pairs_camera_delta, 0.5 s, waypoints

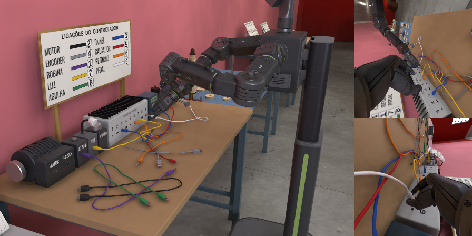R -106 -9 1854, -65 62 45, -34 29 -89, 2, tips 12 30 104, 13 51 106, 6 37 53, -8 36 47, -18 35 43. L -60 -88 1498, -53 68 51, -46 28 -84, 18, tips 12 -18 104, 13 -60 106, 6 -37 62, -8 -34 55, -18 -33 50. Base. Camera 652, 2 -94 -33

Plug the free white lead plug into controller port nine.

R: position x=-2 y=+1 z=+4 rotation rx=-0.4 ry=-0.3 rz=-0.9 grip=-2 thumb thumb_x=+1 thumb_y=+11 thumb_z=-4 index index_x=+2 index_y=-13 index_z=-4 middle middle_x=+0 middle_y=+0 middle_z=+0 ring ring_x=+0 ring_y=+0 ring_z=+0 little little_x=+0 little_y=+0 little_z=+0 | L: position x=+0 y=+0 z=+0 grip=-1 thumb thumb_x=+0 thumb_y=+0 thumb_z=+0 index index_x=+0 index_y=+0 index_z=+0 middle middle_x=+0 middle_y=+0 middle_z=+0 ring ring_x=+0 ring_y=+0 ring_z=-1 little little_x=+0 little_y=+0 little_z=+0 | base forward=+0 left=+0 turn_left=+0.0
